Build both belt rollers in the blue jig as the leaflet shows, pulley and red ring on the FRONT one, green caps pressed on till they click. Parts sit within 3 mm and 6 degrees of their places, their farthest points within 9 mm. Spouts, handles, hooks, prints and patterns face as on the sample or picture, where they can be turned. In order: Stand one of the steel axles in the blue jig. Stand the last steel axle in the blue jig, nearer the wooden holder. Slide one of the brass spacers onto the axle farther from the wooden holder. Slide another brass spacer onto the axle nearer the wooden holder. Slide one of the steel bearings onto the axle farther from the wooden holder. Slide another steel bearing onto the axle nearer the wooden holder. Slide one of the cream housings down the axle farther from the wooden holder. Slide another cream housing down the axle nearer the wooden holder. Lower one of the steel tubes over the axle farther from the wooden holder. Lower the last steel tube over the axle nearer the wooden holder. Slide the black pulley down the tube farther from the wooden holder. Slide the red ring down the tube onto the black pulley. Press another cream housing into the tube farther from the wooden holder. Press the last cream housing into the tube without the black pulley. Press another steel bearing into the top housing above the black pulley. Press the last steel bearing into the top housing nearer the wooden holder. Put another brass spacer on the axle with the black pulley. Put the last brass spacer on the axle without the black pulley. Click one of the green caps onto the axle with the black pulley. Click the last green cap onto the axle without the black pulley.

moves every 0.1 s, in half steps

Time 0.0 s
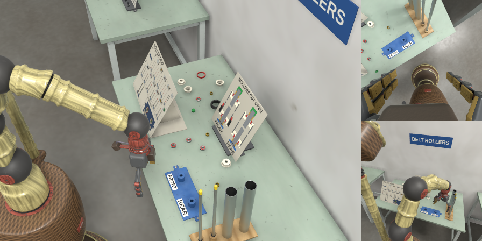C547 R459799459499600500484500401132e367681466

R498496499
R498496499 B501503500
B504511500
R498498499 B508522500
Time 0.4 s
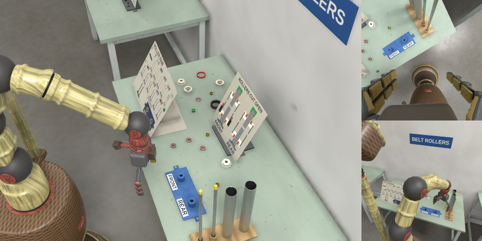C547 R460799461500600500484500401132e368681468

B511532500
B514542500
B517550500
B520556500
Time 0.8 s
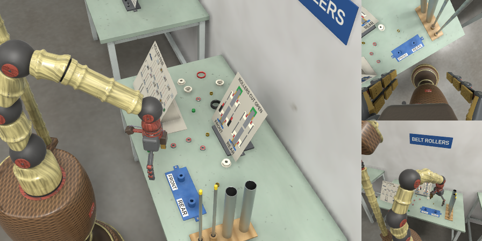C547 R470799479499600500484500401132e377681484

B521561500
B522563500
B522563500
B521561500
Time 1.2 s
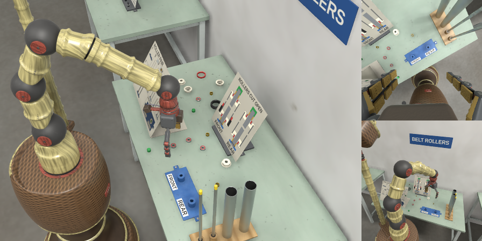C547 R484799504499600500483499401132e390681508

B519558500
B517552500
B515544500
B512535500
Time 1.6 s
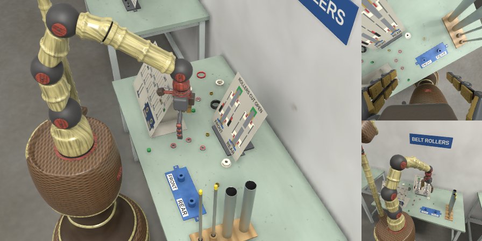C547 R494799524499600499484499401132e401681529

B509525500
B505514500
hold
hold
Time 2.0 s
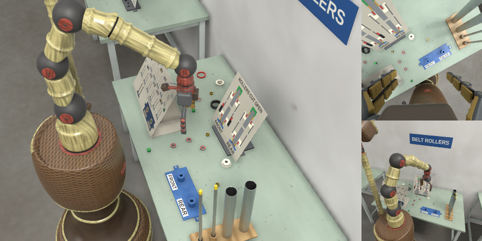C547 R497799528499600500483499401132e404681535

hold
hold
hold
R499490489500500500460
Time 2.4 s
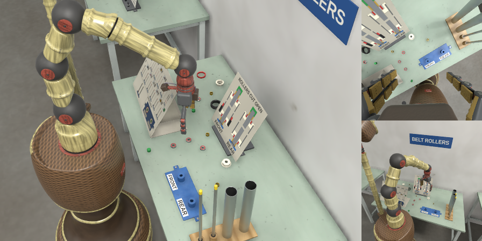C547 R497799528499600500484499401132e405681535

R498480472500500500460
R501466450503496499460
R502458432500494500500
R503450415500488500460
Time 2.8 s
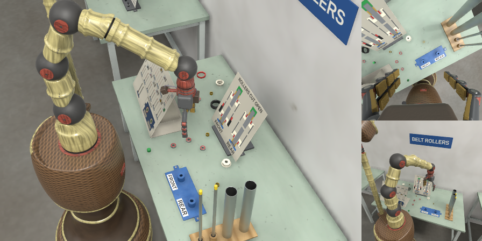C547 R498792517500600500487500401118e404680534

R506446406498484499460
R505446401498482499460
R503448401498480501460
R503450401497480501460
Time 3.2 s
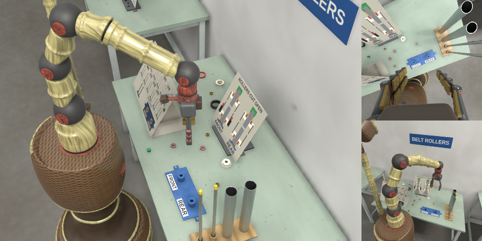C547 R499781496500600501501501400081e405680529

R503452401498480499460
R504454399498478499460
R505456397498478499500
R507462395498480499500
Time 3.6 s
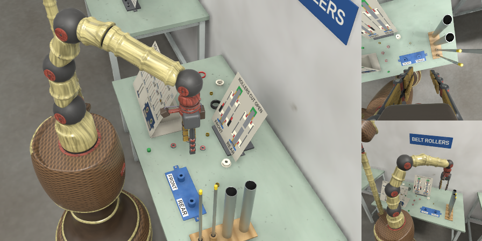C547 R501772475500600501517501401045e409681523

R509468396498480499500
R513482395498480501500
R517496396498482499500
R519520403498486499500
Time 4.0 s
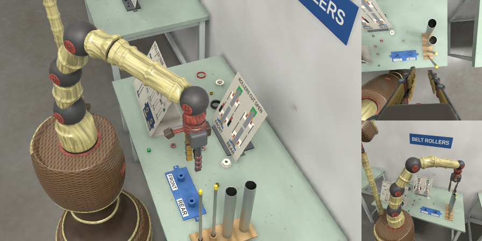C547 R504770452500600501531501405037e418685512

R520540414498492499500
R520550443
R515546471
R508528494496500499500
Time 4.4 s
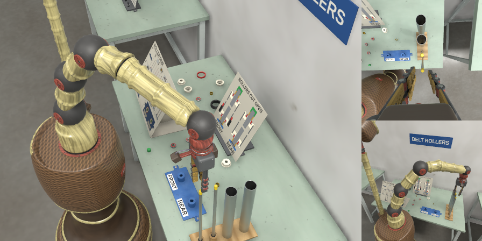C547 R508780440500600501533501406037e425692503

R501512502
hold
hold
hold
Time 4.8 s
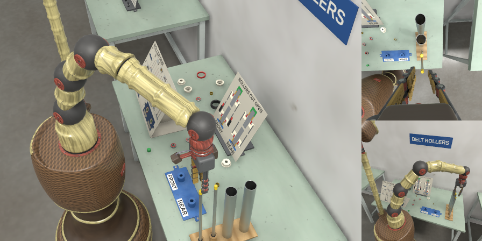C547 R508781441500600500533500406037e426692503

hold
hold
R498494508
hold
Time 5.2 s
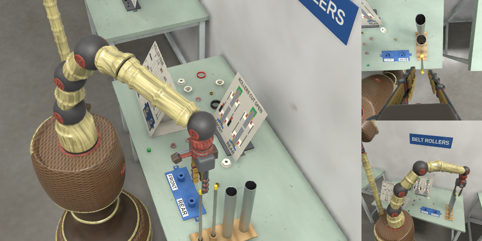C547 R508781441500600500533500406037e426692503

R496494505
hold
hold
R498504499
R497516497
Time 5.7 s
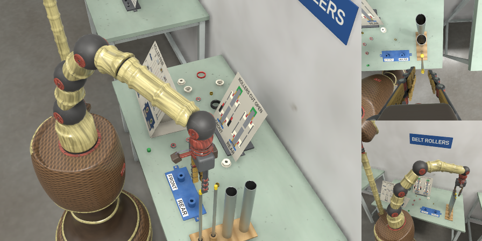C547 R508781441500600500533500406037e426692503

R497536497
R499550498
R498560501
R497558503500500500482
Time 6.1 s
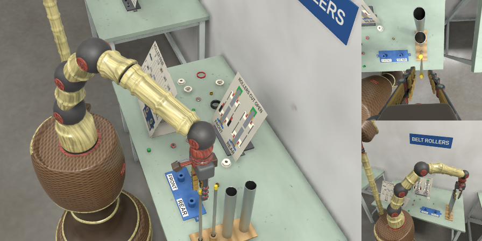C547 R508792440500600500533500406037e428694501

R497540503
R498522501
R498508501
hold
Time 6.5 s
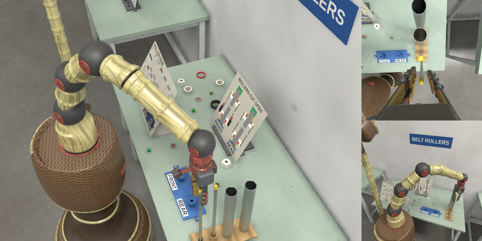C547 R508798440500600501533501406029e429695500

hold
R499496504498500499479
hold
hold
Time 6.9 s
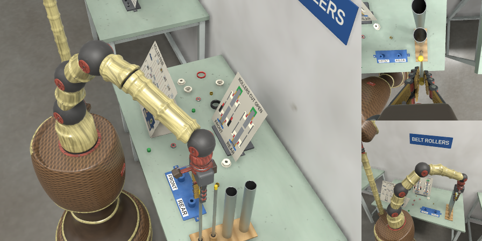C547 R508799440500600500533500406012e429695501

R498496501
hold
hold
hold
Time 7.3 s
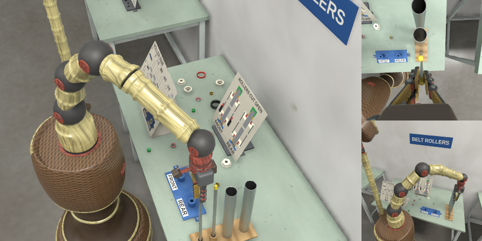C547 R508799440500600500533500406011e429695501

hold
R499482504
R499466504
R499436502
R496412507
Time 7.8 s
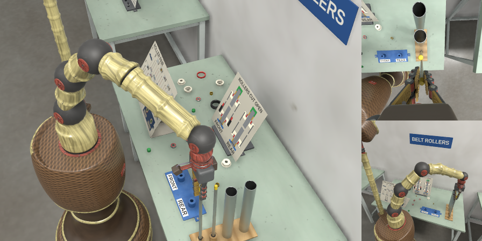C547 R508795440500600500533500406011e428694502

R492402525
R487410548
R483430576
R479446596
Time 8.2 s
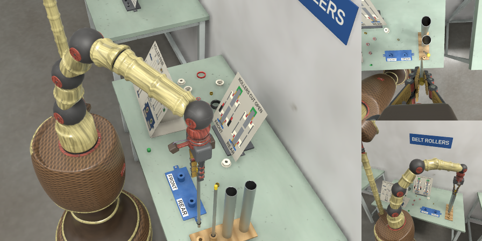C547 R506775449500600499533499406011e421688509

R475468607
R475486609
R475502609
R475510609
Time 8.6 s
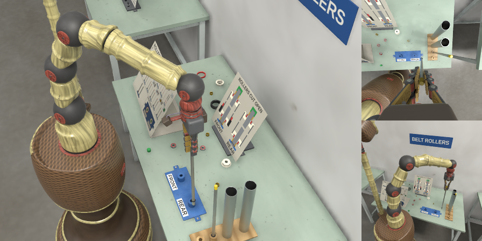C547 R501772472500600499533499406011e410682522

R475518609
R475522609
R473528607
R475532603
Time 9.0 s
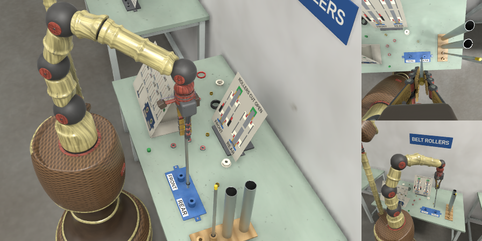C547 R497776492500600499533499406011e401679530

R474536592504500501500
R475536580
R480530557
R487518534
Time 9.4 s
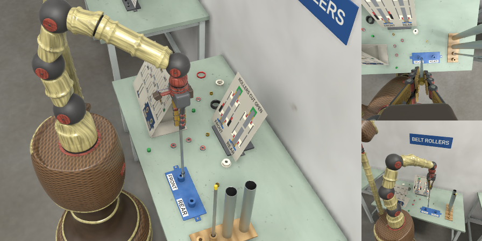C547 R491786513500600499533499406011e396679534

R495506511
hold
hold
R498494499
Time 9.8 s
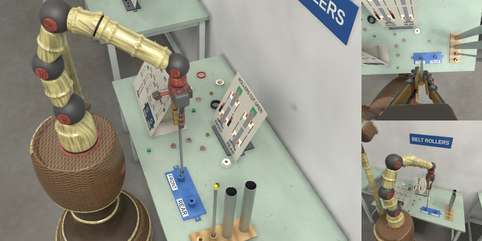C547 R491787514500600500533500406011e396679534

hold
hold
R497496497
R495496494
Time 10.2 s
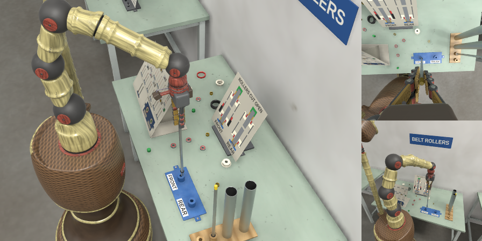C547 R491787514500600500533500406011e396679534

hold
hold
hold
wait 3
R494502506
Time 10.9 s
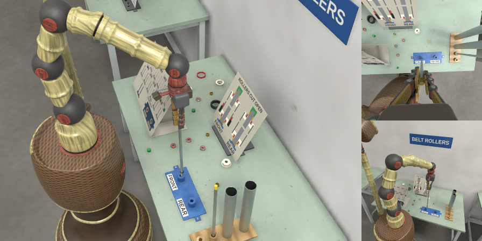C547 R491787514500600500533500406011e396679534

R491510514
R490516518
R491518516
R493516508
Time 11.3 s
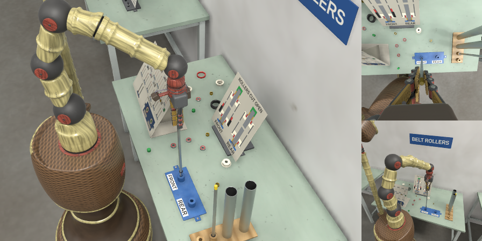C547 R489792518500600500533500406011e395679535

R497514503
R498522499
R496530499
R496528499
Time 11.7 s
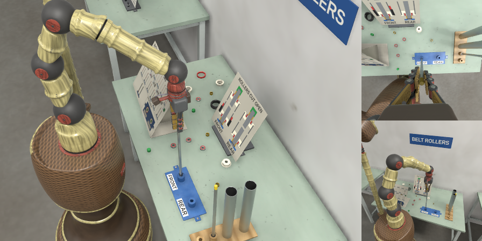C547 R489798518500600500533500406011e397680534

R497518497
R497508497
hold
hold
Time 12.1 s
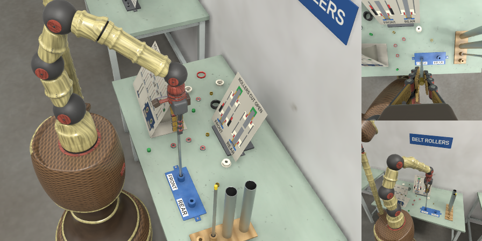C547 R489799518500600500533500406011e398681534

R498498499
R499498498500500500512
hold
hold
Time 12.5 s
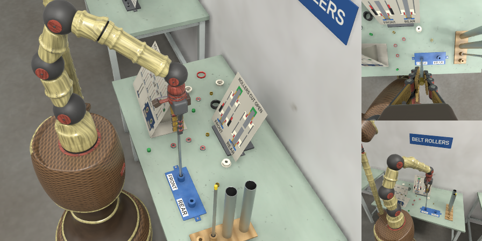C547 R489799518500600500533500406012e399681534

R496496499
R496496499
hold
hold
hold
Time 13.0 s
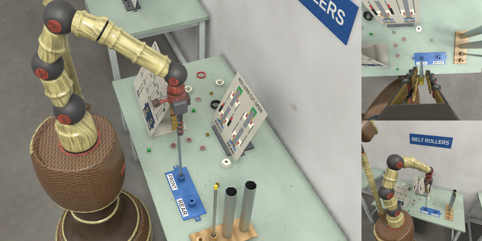C547 R489799518500600500533500406023e398681534

hold
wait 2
R498486499
R498470499
R499444498
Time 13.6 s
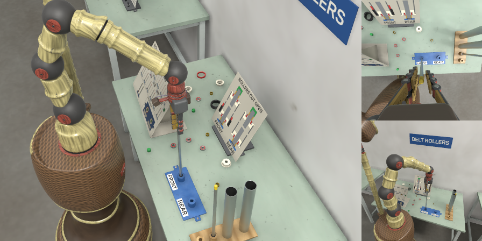C547 R489797518500600500533500406023e397680534

R497424495500500500513
R504412480
R511412464
R521422439
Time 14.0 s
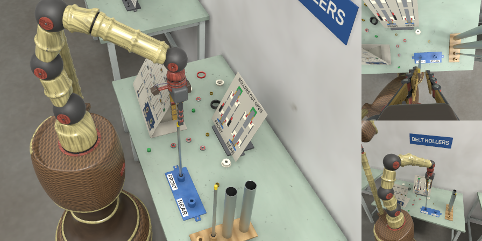C547 R491780514500600500533500406023e393678535

R528436423
R531448411
R531458405
R532464403
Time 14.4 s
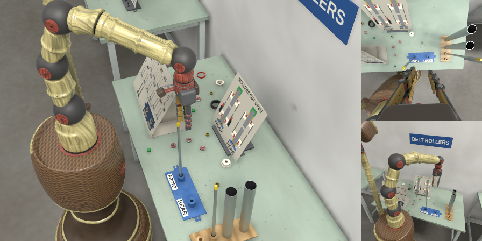C547 R498768497500600501533501406036e400679530

R533472401
R535478400
R537486400
R537496400
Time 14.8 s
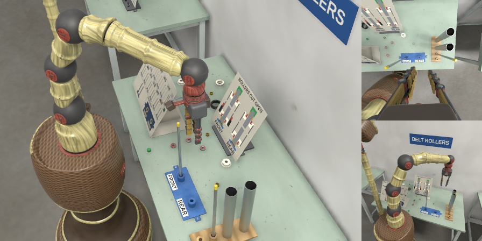C547 R505763476500600501533501406036e412682522

R538504403
R540516405
R540528410
R541544421
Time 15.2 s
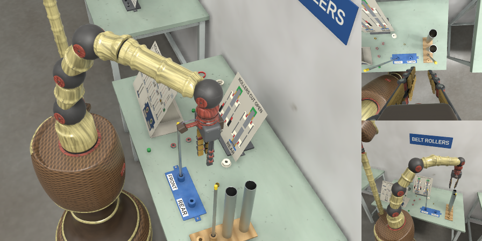C547 R514767455499600501533501406036e425689510

R539554435
R529556459
R519546481
R507526498
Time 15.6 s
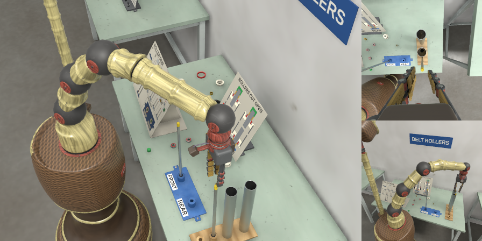C547 R521778445499600501533501406036e434696502

R501510502
R499502504
hold
hold
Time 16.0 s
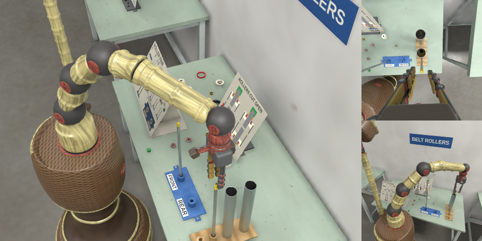C547 R522780445500600500533500406036e434697502

hold
hold
hold
R498496506
R498496506
